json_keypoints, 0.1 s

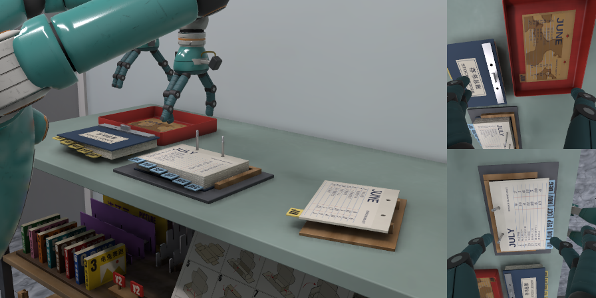R 504 -42 144, -1 -1 -100, -97 -25 1, 115, tips 0 -57 146, 12 96 135, -12 56 147. L 564 302 160, -1 0 -100, 99 12 -1, 126, tips 0 88 137, 12 -87 138, -12 -88 138. Base. Camera -123 -1059 406, 55 79 -28, 82 -57 1
{"right": {"points": [505.1, -40.8, 264.5, 569.6, -25.1, 143.7, 438.6, -59.2, 145.2], "thumb": [0.0, -56.6, 145.7], "index": [11.5, 95.7, 134.5], "middle": [-11.5, 55.9, 146.8]}, "left": {"points": [564.7, 301.6, 280.2, 636.6, 310.5, 159.8, 491.5, 293.3, 160.5], "thumb": [0.0, 88.2, 137.4], "index": [11.5, -87.2, 138.5], "middle": [-11.5, -87.7, 138.2]}, "base": [0.0, 0.0, 0.000]}

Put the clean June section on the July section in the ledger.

{"right": {"points": [505.3, -41.4, 264.4, 569.8, -25.6, 143.7, 439.0, -59.6, 145.1], "thumb": [0.0, -56.2, 145.6], "index": [11.5, 95.4, 134.6], "middle": [-11.5, 55.8, 146.9]}, "left": {"points": [526.0, 265.8, 299.2, 598.3, 269.7, 178.8, 452.4, 262.7, 179.5], "thumb": [0.0, 87.3, 137.2], "index": [11.5, -87.3, 138.4], "middle": [-11.5, -87.2, 138.6]}, "base": [0.1, 0.1, 0.000]}
